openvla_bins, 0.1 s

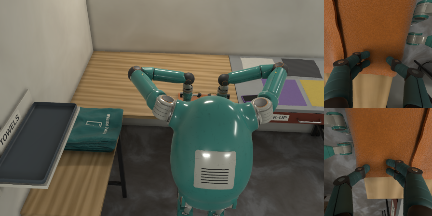R 353 24 1961, -1 78 62, 5 -62 78, 36, tips 0 -27 146, 12 26 147, -12 26 147. L 151 13 1974, 0 77 64, -5 64 -77, 36, tips 0 27 145, 12 -26 146, -12 -25 146. Base. Camera 2074, 0 -78 -63

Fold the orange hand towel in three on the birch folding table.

128 128 128 128 128 128 73 128 128 128 128 128 128 128 128 128 128 128 128 128 128 128 74 128 128 128 128 128 128 128 128 128 128 128 128
